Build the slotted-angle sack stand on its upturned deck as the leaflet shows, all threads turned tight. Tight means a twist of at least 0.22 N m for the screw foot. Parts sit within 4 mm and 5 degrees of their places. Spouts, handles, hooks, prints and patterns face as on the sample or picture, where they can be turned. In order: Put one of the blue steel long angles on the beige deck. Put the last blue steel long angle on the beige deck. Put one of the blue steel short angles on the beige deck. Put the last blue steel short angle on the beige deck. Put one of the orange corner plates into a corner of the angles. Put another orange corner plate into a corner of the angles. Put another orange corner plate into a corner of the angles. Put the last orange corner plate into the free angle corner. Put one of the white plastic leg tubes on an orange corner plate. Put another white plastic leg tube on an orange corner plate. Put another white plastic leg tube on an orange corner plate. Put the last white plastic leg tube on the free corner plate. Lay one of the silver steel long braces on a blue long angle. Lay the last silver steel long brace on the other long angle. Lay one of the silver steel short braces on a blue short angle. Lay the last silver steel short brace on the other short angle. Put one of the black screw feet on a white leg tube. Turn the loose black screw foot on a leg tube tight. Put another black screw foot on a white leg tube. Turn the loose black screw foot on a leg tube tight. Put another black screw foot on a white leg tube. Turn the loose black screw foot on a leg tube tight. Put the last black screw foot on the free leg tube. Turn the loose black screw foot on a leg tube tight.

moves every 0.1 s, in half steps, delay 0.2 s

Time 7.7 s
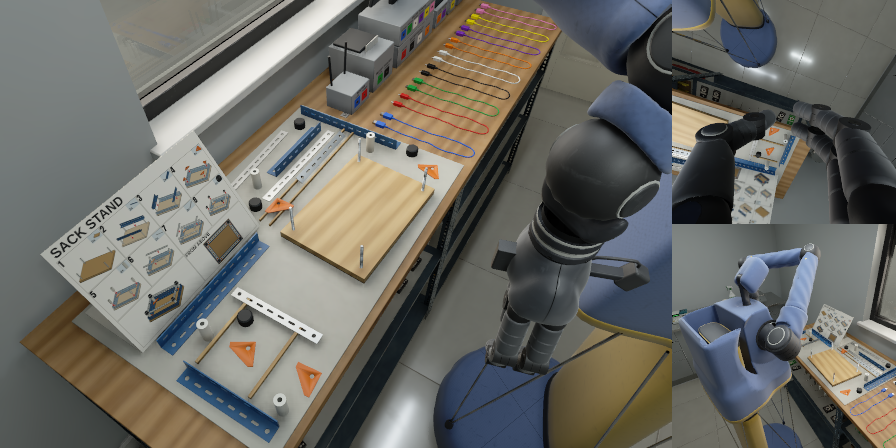C550 R547633314500600500471500404021t500478677i515521678m485521678e529538423

B503562490
B504561491
B504558491
B503553492
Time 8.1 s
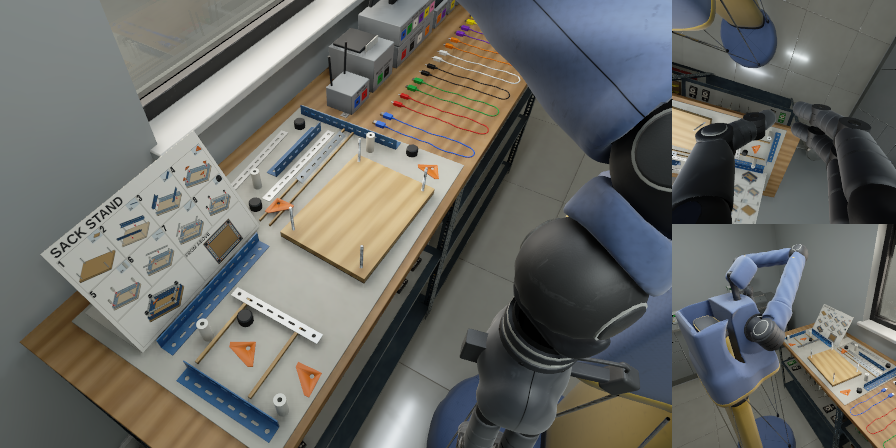C550 R535633291500600500468501405021t500478677i515521678m485521678e521538401

B502548493
B502542493
B502535494
B502527496
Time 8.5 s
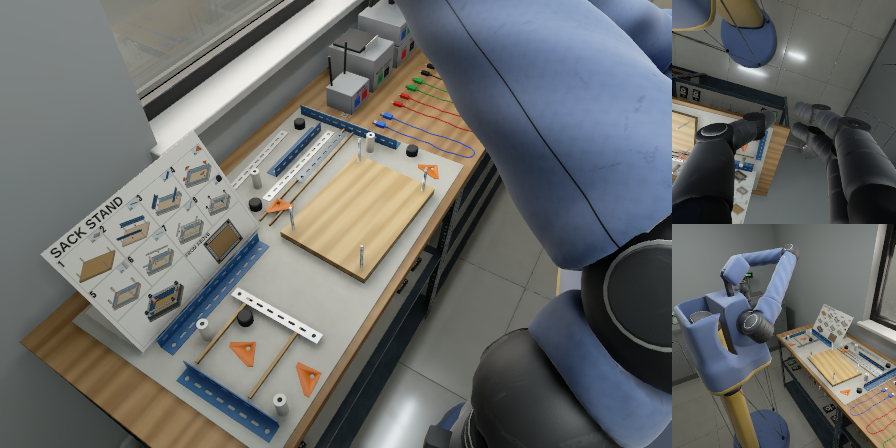C550 R525633272500600501466501406021t500478677i515521678m485521678e513538382

B501519497
B500511498
hold
hold
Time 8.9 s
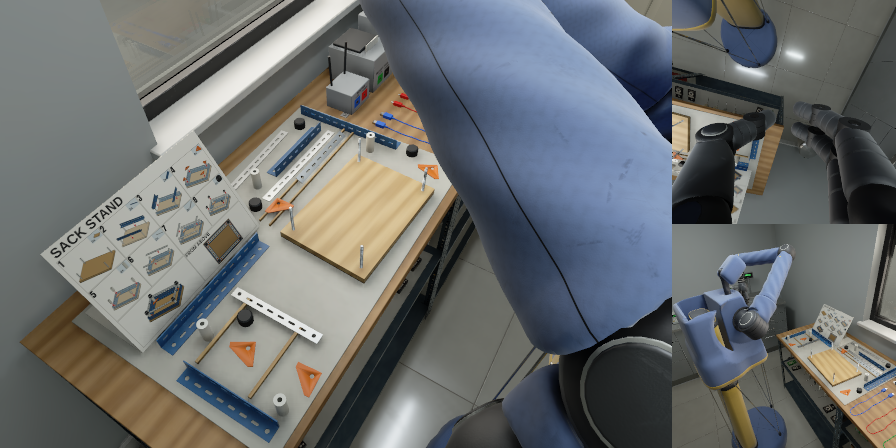C550 R520633264500600501465501406021t500478677i515521678m485521678e509538372

hold
hold
hold
R500488500t500501500e508486508
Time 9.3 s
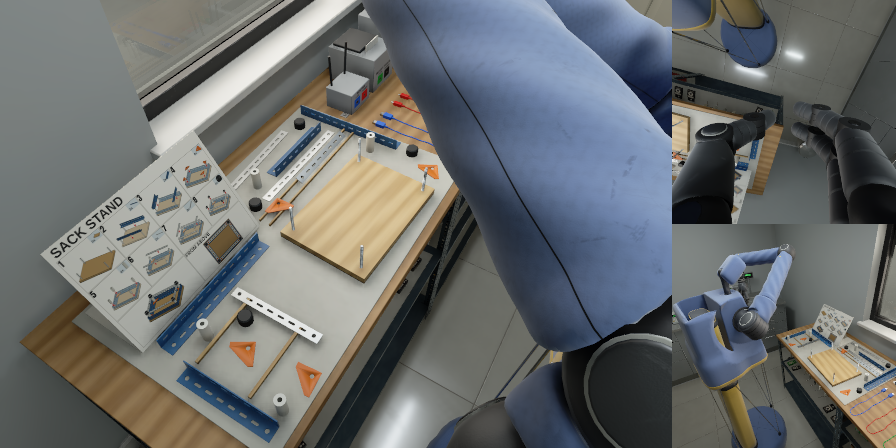C550 R520633264500600500465500406021t500478677i515521678m485521678e508538371

R500480506500498500500t500506498i500496499m500496499e519468513
R491490519500494500500t500503500i500497500m500497500e522462527
R480510535500490500500t500506498i500495499m500495499e524462539
R465528556500486500500t500512496i500490497m500490497e533450556
